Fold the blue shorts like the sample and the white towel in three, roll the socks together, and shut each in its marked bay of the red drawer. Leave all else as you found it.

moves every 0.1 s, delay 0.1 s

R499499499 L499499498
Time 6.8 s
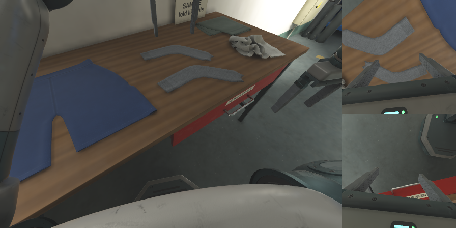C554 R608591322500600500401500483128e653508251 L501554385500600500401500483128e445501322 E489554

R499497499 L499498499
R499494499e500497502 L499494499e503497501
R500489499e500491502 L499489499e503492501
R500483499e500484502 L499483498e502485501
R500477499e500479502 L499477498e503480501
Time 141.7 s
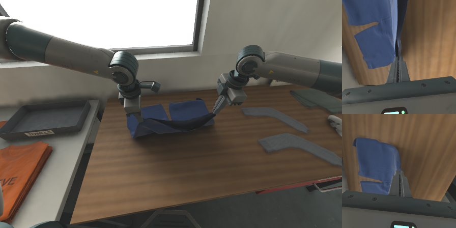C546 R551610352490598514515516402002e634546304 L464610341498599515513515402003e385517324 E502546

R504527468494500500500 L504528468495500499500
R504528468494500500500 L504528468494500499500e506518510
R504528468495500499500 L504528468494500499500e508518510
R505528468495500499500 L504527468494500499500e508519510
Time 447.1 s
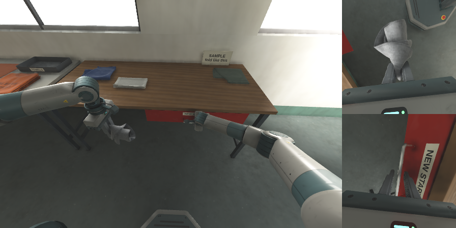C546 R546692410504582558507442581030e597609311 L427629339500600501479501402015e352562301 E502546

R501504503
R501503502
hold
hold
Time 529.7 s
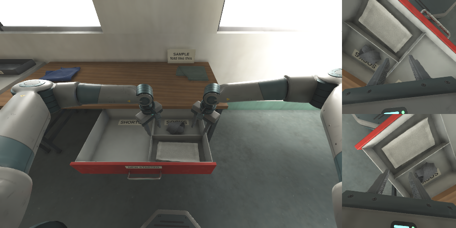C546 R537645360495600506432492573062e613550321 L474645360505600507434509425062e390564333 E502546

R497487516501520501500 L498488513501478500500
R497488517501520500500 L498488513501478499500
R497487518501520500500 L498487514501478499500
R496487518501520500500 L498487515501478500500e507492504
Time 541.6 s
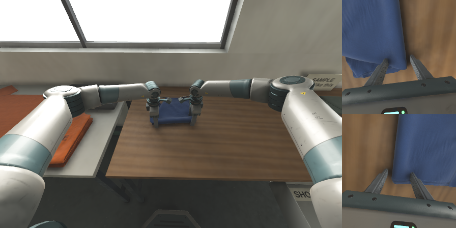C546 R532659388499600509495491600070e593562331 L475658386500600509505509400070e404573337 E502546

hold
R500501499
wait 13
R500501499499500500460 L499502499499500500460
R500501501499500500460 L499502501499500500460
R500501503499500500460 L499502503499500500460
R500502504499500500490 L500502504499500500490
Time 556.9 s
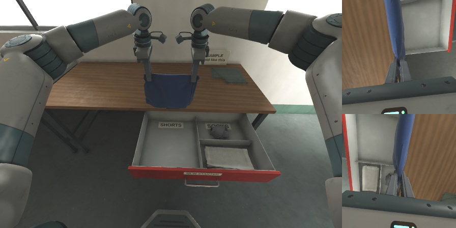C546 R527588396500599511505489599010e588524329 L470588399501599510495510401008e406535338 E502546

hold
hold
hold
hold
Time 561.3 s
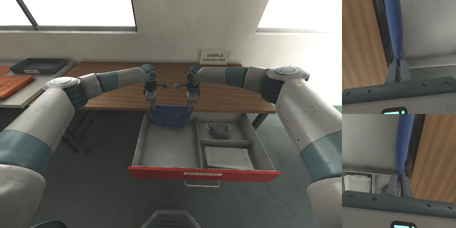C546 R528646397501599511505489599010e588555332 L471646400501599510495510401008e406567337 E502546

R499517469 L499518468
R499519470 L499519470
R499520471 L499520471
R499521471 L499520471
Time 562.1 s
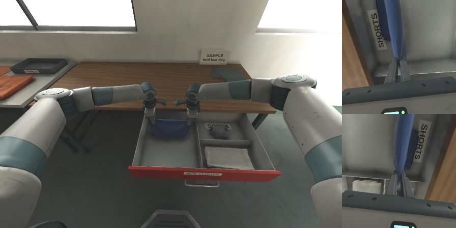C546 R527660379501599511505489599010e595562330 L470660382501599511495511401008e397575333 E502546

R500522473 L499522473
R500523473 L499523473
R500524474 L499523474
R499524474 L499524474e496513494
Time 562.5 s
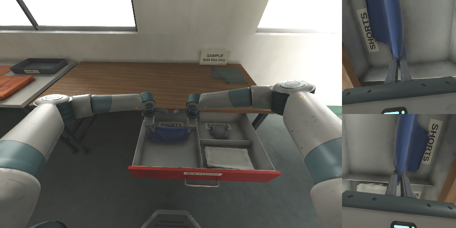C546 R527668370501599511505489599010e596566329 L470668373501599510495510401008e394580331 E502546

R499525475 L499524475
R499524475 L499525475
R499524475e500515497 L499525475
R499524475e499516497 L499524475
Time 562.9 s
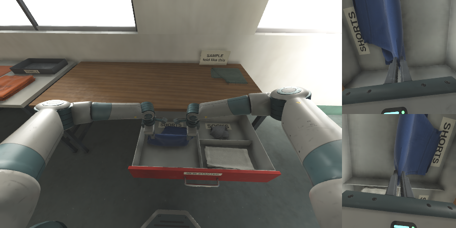C546 R526676362501599511505489599010e597572327 L469676365501599510495510401008e393585328 E502546

R499524475e498516497 L499524474
R500525474 L499524475
R499525474 L499525475
R500525475 L499525475
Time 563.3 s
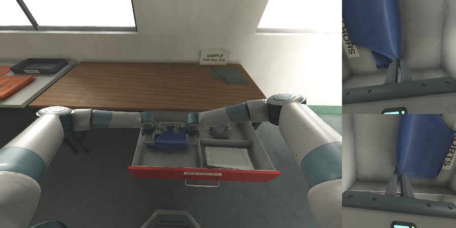C546 R526686353501599511505489599010e597577326 L469686356501599510495510401008e392590326 E502546

R500525475 L499525475
R499523475 L499524475
R499520478 L499520478
R499516483 L499515483
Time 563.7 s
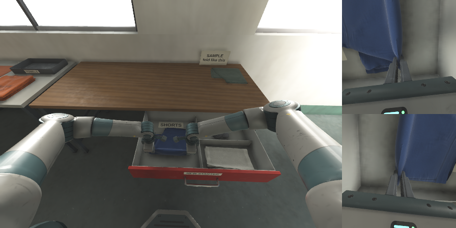C546 R525693346501599511505489599010e597584324 L468693349501599510495510401008e391596323 E502546

R500509490 L500509490
L500504495
hold
hold
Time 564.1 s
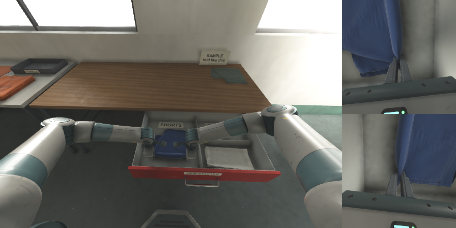C546 R525697343500599511505489599010e597586324 L468697346501599510495511401008e391598322 E502546

hold
hold
R500500496500500500540 L500500496500500500540
R500499494500500500540 L499499494500500500540
R500498490500500500540 L499498490500500500540
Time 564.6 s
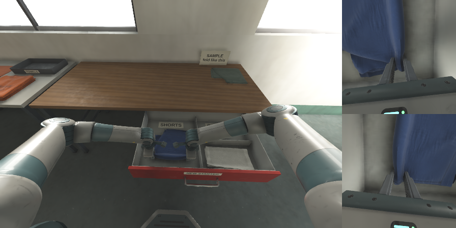C546 R525697342500599511505489599064e597586323 L468697345501599510495510401062e391598322 E502546

R500497488500500500522 L500496488500500500524
R500496486 L500496486
R500496487 L500496487
R500495489e500497501 L500495488
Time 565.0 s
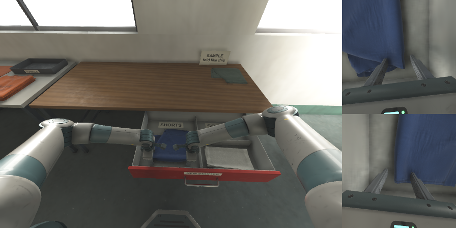C546 R525696338500599511505489599072e598587323 L468696341501599510495510401072e389598321 E502546

R500494491 L500494491
R500490493 L500490493
R500484495 L500484495
R500475497 L500474497e497485506
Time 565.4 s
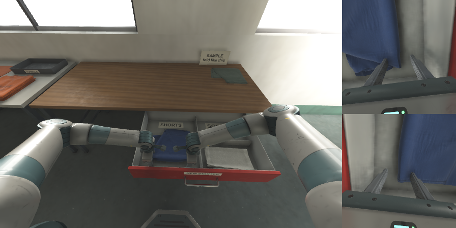C546 R525693336500599511505489599072e599585323 L468693339501599510495510401072e388597321 E502546

R500465498 L500465498
R500454499 L500454499
R500448499 L500448499
R500448499e506466506 L501448499
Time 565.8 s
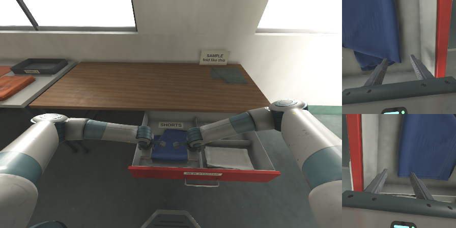C546 R525680336500599511505489599072e601577325 L468680339501599511495511401072e386590323 E502546

R500456499e504470505 L500456499
R500471499 L500471499500501501500
hold
hold
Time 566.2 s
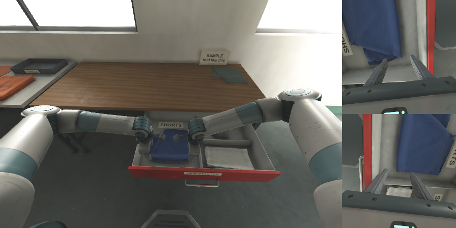C546 R525668336500599511505489599072e603569326 L468668339501599511495511401072e385584325 E502546

L500499500500500500500
hold
L500499499
R501496497499500500460 L499497498
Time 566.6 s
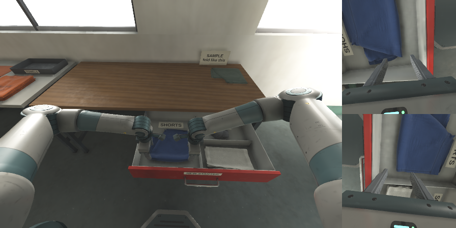C546 R525668336500599511505489599072e603569326 L468668339501599510495510401072e385584325 E502546

R503491493498500500500 L498493498
R507485486497500500500 L494488498
R510481477496500500500 L490482496
R513481470495500500500 L487479495
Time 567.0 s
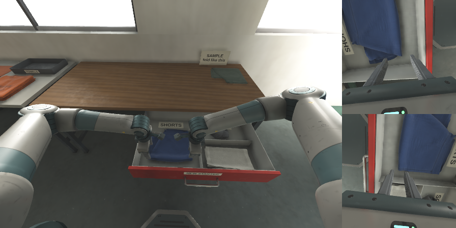C546 R526665332500600508505492600032e605566325 L466665338501599511495511401072e383582324 E502546

R515485464494500500500 L484478494
R515491461494500500500e515497492 L484479494
R515496460e514500492 L484482495
R514501459497500500500e512505492 L486485495
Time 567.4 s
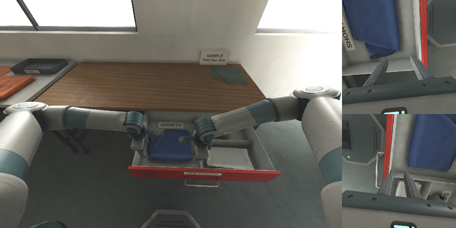C546 R531661318500600502505498600032e610565322 L460658337501599511495511401072e377578322 E502546

R514504459e512510491 L486487495
R513506459498500500500e511512491 L486487495
R513508459498500500500e510514491 L485487495
R511513463499500500500 L484487494
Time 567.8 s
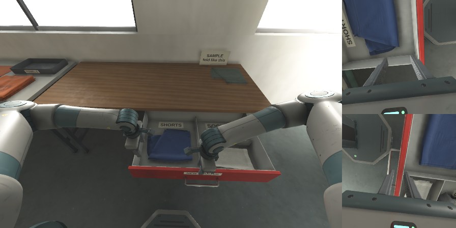C546 R536663305500600500505500600032e614568319 L455654335501599511495511401072e372574319 E502546

R509520469502500500500 L481486493
R506528477506500499500 L480486494e482486488
R504534485509500499500 L481487494
R502537491511500500500 L483490495
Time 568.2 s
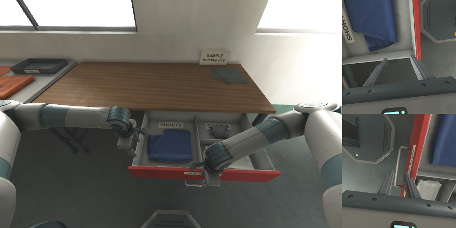C546 R538671298501600505505495600032e615578316 L450650334501599511495511401072e366570316 E502546

R502539496511500500500 L485492495
R502540500512500500500e494537488 L486493496
R501540503512500500500 L486493497
R500537505512500499500 L487494498
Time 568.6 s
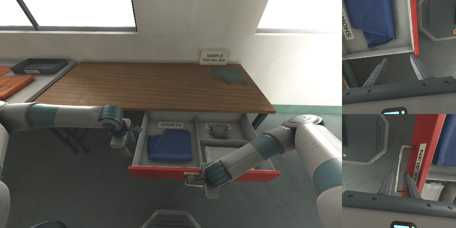C546 R538684298501598518505482598032e613592312 L445648333501599511495511401072e362568312 E502546

R500530506510500500500 L490496498
R500520505507500500500 L494497498
R501510503504500500500
R501503501502500500500 L499499499
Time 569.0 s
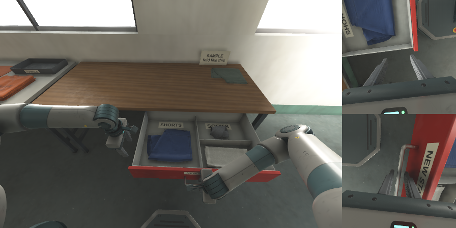C546 R538693300502596527505473596032e612599309 L442647333501599511495511401072e359567310 E502546

R500500500
hold
hold
R500499499500500500494
hold
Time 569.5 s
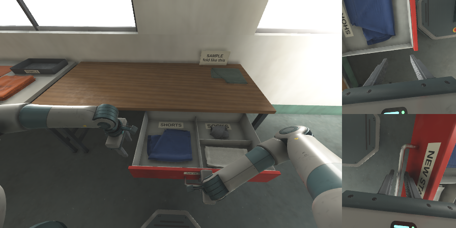C546 R538693300502596527505473596026e611599309 L442647333501599510495510401072e359567310 E502546

R501499499500500500494
hold
R501500499500500500494
hold
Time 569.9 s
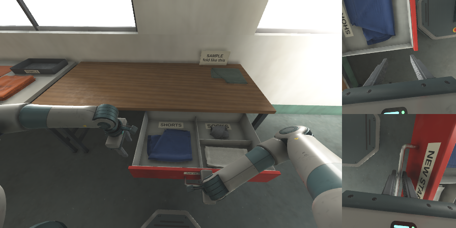C546 R538693300502596527505473596014e612599309 L442647333501599510495510401072e359567310 E502546

R500500500500500500495
hold
R500499499
hold
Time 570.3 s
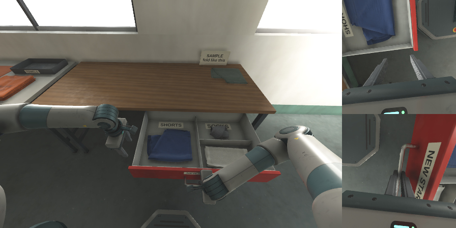C546 R538693300502596527504473596012e611599309 L442647333501599510495510401072e359567309 E502546

R500499499500501500496
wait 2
R500499505501501500500
R500499512502501500500
R501499523504501501500e501491504
R501499535506501501500e501487507
R501499543507501500500
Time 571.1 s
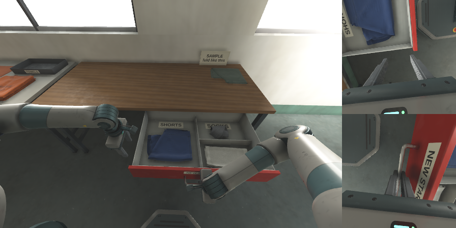C546 R538693305501596529504471596012e612597311 L442647333501599511495511401072e359567310 E502546

R502499544507501500500
R502499545507502500500
R501499544507502500500
R502499544507502500500
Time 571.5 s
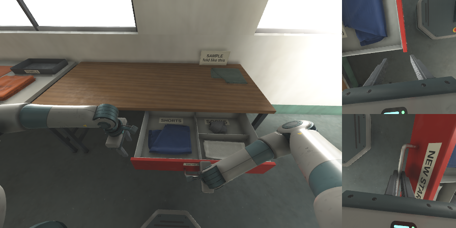C546 R539693317501594534504466594012e612593313 L442647333501599510495511401072e359567310 E502546

R502499543507502500500e497491506
R502499543507502500500
R502499543507502500500
R502499543507501500500
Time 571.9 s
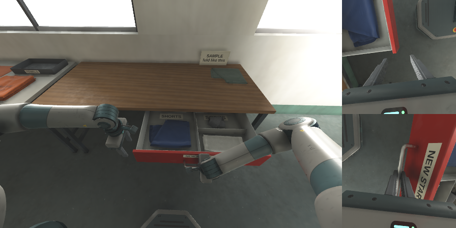C546 R539693328502592539505461592012e612591314 L442647333501599511495511401072e359567310 E502546

R502499544507501500500
R502499543507501500500e495494506
R502499543506502500500
R502499543506502500500
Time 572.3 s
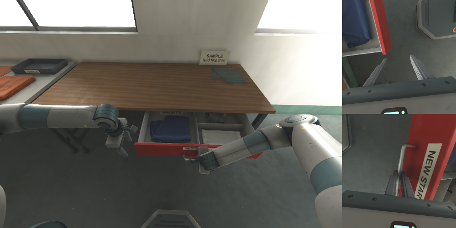C546 R540693340501590544504456590012e611588316 L442647333501599511495511401072e359567310 E502546

R502499543506502500500
R502499543506502500500
R502499542506502500500e492496506
R502499542505501500500
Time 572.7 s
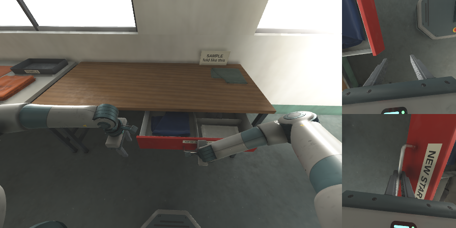C546 R541693354502587549505451587012e610587317 L442647333501599511495511401072e359567310 E502546

R502499542505501500500
R502499542506501500500
R502498542506502500500
R502498542506502500500
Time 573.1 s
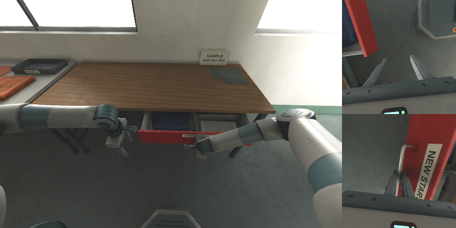C546 R541693366502585553504447585012e608586319 L442647333501599511495511401072e359567310 E502546

R502498542e488497508
R502498542504501500500e487496509
R502498542
R502498541
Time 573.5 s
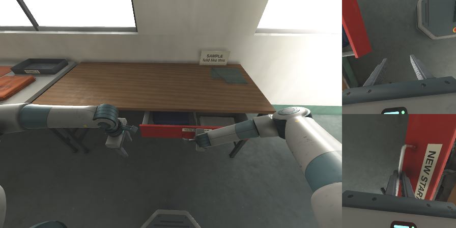C546 R542693377502583555504445583012e604584321 L442647333501599511495511401072e359567310 E502546

R502498541
R502498541
R502498541
R502498541503502500500e482499508
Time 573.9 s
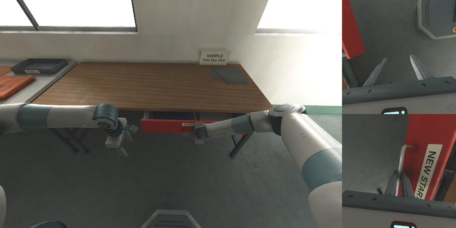C546 R542693390502583555504445583012e600583324 L442647333501599511495511401072e359567310 E502546

R502498540e481499508
R502497535
R502497528
R502497519
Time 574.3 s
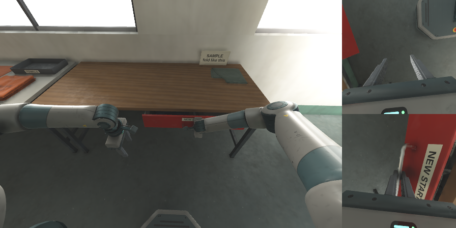C546 R543693400503583556504444582012e595583326 L442647333501599511495511401072e359567310 E502546

hold
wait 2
R501497505
R501497506
R501497508
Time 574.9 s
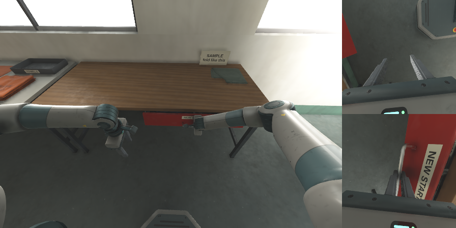C546 R543693402503582557504443582012e595583326 L442647333501599510495511401072e359567310 E502546

R501497510
R501497511
R501497511
R501497511
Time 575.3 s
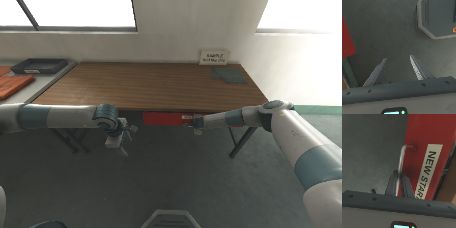C546 R543693404503582557504443582012e594583327 L442647333501599511495511401072e359567310 E502546

R501497511
R501497511
R501497511
R501497511
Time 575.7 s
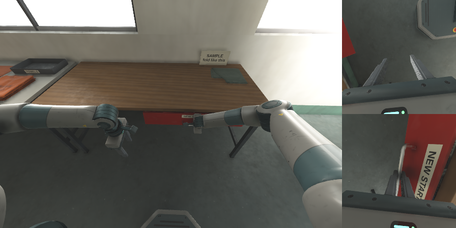C546 R543693406503582557504443582012e592583327 L442647333501599511495511401072e359567310 E502546

R501497511
R501497510
R501497509
R501497508
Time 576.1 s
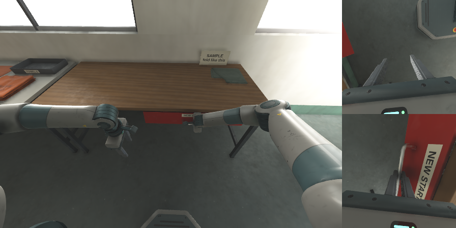C546 R543693408503582557504443582012e591583327 L442647333501599510495510401072e359567309 E502546

R501497507
R501497507
R501498506
R501498506
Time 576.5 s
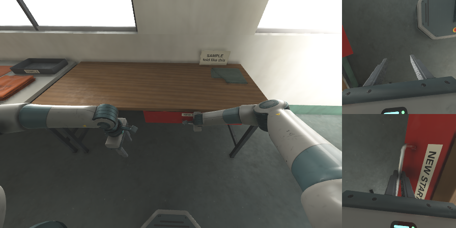C546 R543693410503582557504443582012e591583327 L442647332501599510495511401072e359567309 E502546

R501498506
R501498507
R501498508
R501497509
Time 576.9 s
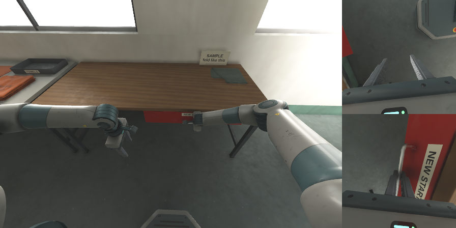C546 R543693410503582557504443582012e590583328 L442647333501599511495511401072e359567310 E502546

R501499500500500500500
R501498500501501501500
hold
hold
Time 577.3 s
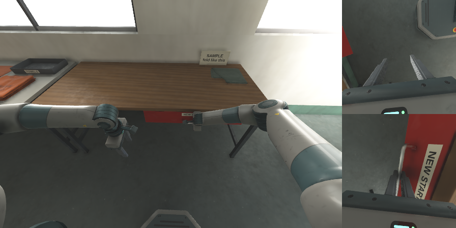C546 R543693410503582557504443582012e591583327 L442647332501599510495510401072e359567309 E502546

hold
hold
R500498500501501501524
hold
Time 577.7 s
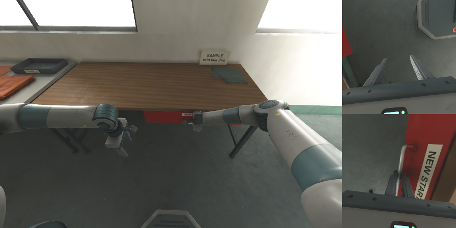C546 R543693410503582557504443582013e591583327 L442647332501599510495510401072e359567309 E502546

R501498500
R501499499
hold
hold
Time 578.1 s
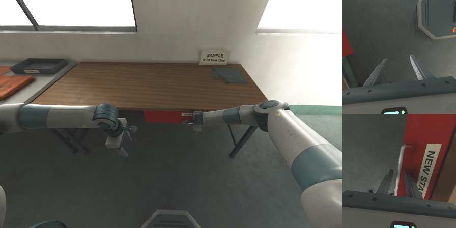C546 R543693410503582557505442582036e591583327 L442647332501599510495510401072e359567309 E502546

R500492495
R500484490
R500474482500500499500
R501467475499500499500
R500464469496500500500e520470500
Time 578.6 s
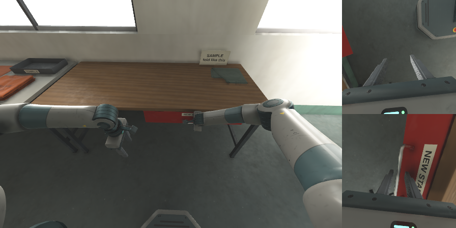C546 R543687407503582558505442582036e596579326 L442647332501599510495510401072e359567309 E502546

R501464465494500500500e519467500
R502465462491500500500e519465499
R504467460490500500500e518467498
R504469459490500500500e517469497
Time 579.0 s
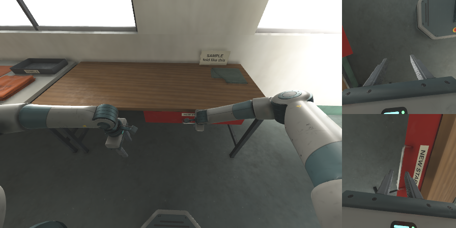C546 R543676395503585552505448585036e603568326 L442647332501599510495510401072e359567309 E502546

R505470458491500500500e518471495
R506470458491500500500e518471494
R506470458492500500500e517474493
R506470458492500500500e517475492
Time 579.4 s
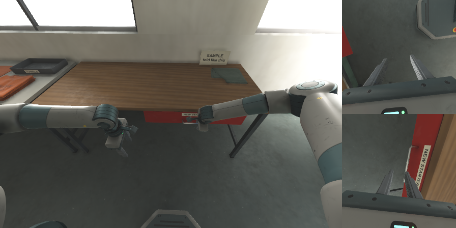C546 R545665380503591542505457590036e610558324 L442647332501599510495510401072e359567309 E502546

R506471459492500500500e516475492
R505475464493500500500
R504481471495500500500
R502488482
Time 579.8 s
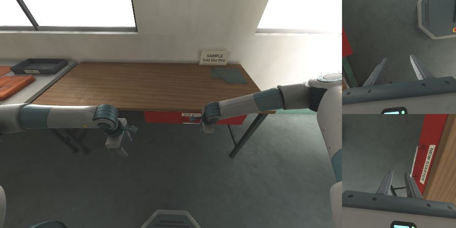C546 R546657369502593536505464593036e615551321 L442647332501599510495510401072e359567309 E502546

hold
R501498497
hold
hold
